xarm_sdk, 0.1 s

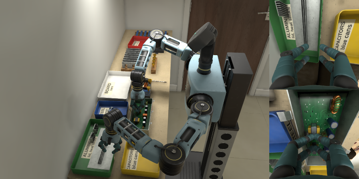R 401 -21 61, -1 21 -98, -100 0 1, 0, tips 19 -5 129, 19 5 130, -19 4 130, -19 -4 129. L 492 322 116, 18 0 -98, -98 -1 -18, 26, tips 18 21 131, 19 -21 131, -19 -21 131, -19 21 131. Base. Camera 225 1000 1069, 14 -76 -64, -99 -15 -5
right.set_servo_cartesian([401.3, -21.1, 61.0, 179.7, 12.4, -90.2])
right.set_gripper_position(0)
right.move_thumb(18.5, -5.1, 128.9)
right.move_index(18.6, 4.9, 129.9)
right.move_middle(-18.6, 4.0, 130.0)
right.move_ring(-18.6, -4.4, 129.3)
left.set_servo_cartesian([491.7, 321.8, 115.9, -169.9, 0.0, -89.7])
left.set_gripper_position(198)
left.move_thumb(18.1, 21.0, 131.3)
left.move_index(18.6, -21.3, 131.4)
left.move_middle(-18.6, -20.8, 130.7)
left.move_ring(-18.6, 21.4, 131.3)
base.move(0.0, 0.0, 0.0)

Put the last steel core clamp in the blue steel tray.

right.set_servo_cartesian([401.2, -20.9, 71.0, 179.7, 12.3, -90.2])
right.move_thumb(18.5, 30.5, 97.3)
right.move_index(18.6, -41.0, 72.9)
right.move_middle(-18.6, -41.8, 71.1)
right.move_ring(-18.6, 40.6, 73.4)
left.set_servo_cartesian([491.5, 321.9, 115.9, -169.9, 0.1, -89.7])
left.set_gripper_position(196)
left.move_index(18.6, -21.2, 131.5)
left.move_middle(-18.6, -20.9, 130.6)
left.move_ring(-18.6, 21.3, 131.3)
